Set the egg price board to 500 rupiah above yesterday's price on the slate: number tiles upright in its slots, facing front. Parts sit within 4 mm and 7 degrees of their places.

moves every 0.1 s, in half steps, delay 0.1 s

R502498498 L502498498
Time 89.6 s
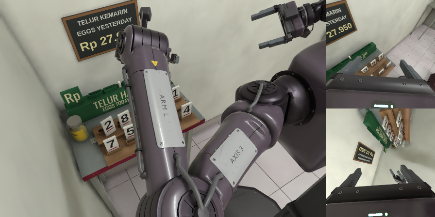C548 R574598427409539510505536407110e690622428 L491599397521563575595504470110e502576273

B501499503
B503497509
B506495518
B509493528
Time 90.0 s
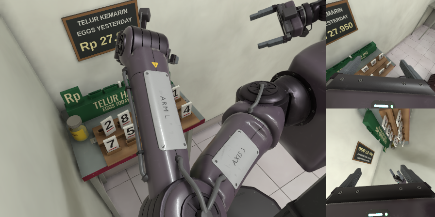C548 R572598427408539507508536407110e687622432 L490599395519563576596504472110e504576272

B512490537
R504500500 B515488545
B517486552
B519484558
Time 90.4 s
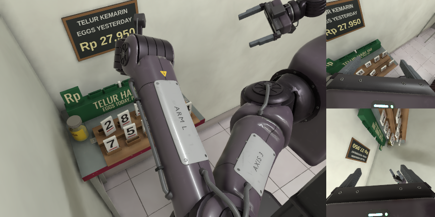C548 R562598430408539495521536409110e676622450 L485599387509563577599504486110e515576267

B521483564
B524482570
B525481573
B526481576
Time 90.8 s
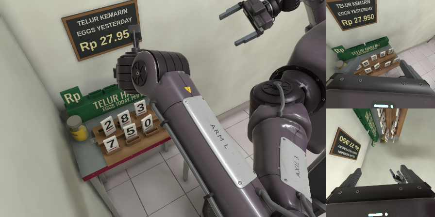C548 R546598431411539475539536415110e653622474 L481599373492563577600504507110e535576262

B526481578
B526480579
B526479579
B526480578
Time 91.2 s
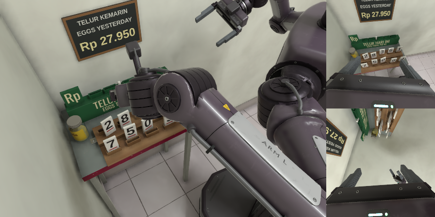C548 R528598428420539455559536427110e621622496 L479599355473563573595504531110e559576261

B525481575
B524482571
B522483566
B520484561
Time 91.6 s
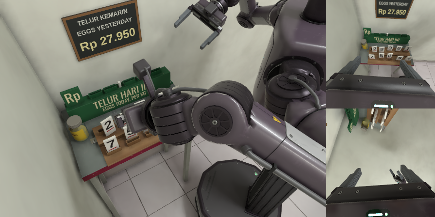C548 R513599422432539438573536442110e589622508 L480599340458563565586504551110e580576265

B518485555
B516487548
B513490540
B510492531
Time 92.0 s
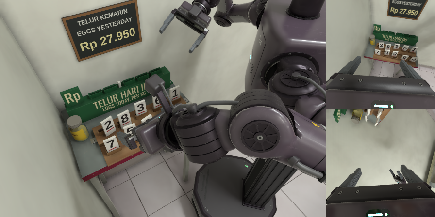C548 R503598415442539428581536454110e565622512 L484599329448563558577504564110e594576271

B507494522
B504496514
hold
hold
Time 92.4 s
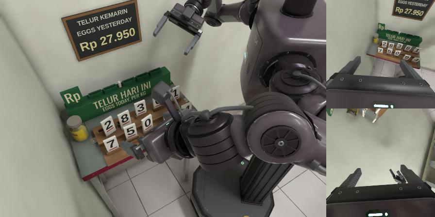C548 R500598413446539426583536458110e558622513 L485599326446563556574504567110e598576273

hold
hold
R500500502
hold
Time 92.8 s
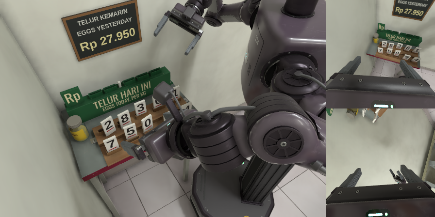C548 R501598412446539426583536458110e558622513 L485599326446563556574504567110e597576273

hold
hold
hold
hold
R502500500498500498500
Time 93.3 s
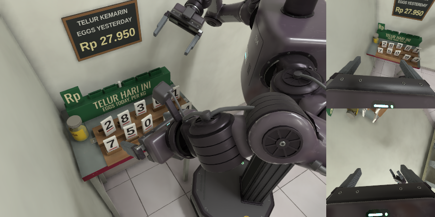C548 R501598412446539426583536458110e558622513 L485599326446563556574504567110e597576273

R500500498494502494500
R500498494492504490500
R498498492490504486500
R496500488487504482500e488496494
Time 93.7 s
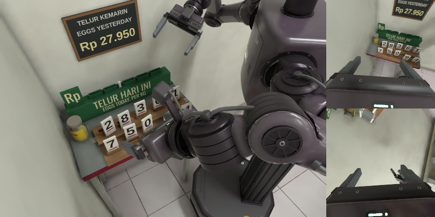C548 R500598411447539425585527454110e556622512 L485599326446563556574504567110e597576273

R496502486485506475500e488494498
R497500484483506471500e482494493
R497500480481508469500e480498489
R495502476479510465500e478498487
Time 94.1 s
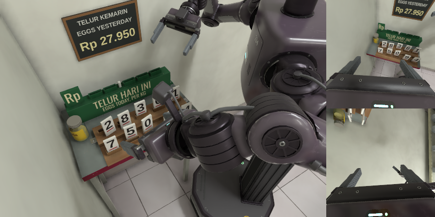C548 R498599407452540422585502448110e552621510 L485599326446563556574504567110e597576273

R493504474477510461500e477494485
R493506470478510455500e474492487
R493508468478512453500e473490485
R493510466480516449500e469492483
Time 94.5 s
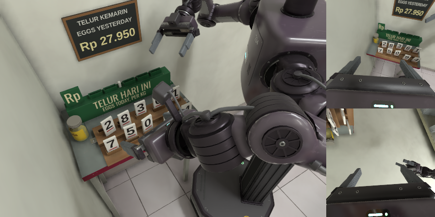C548 R496601400459542419575465444110e547619507 L485599326446563556574504567110e598576273

R493514464480518445500e469488483
R493516462480518443500e469486481
R493520460482520441500e469484479
R493524460484522439500e469480479
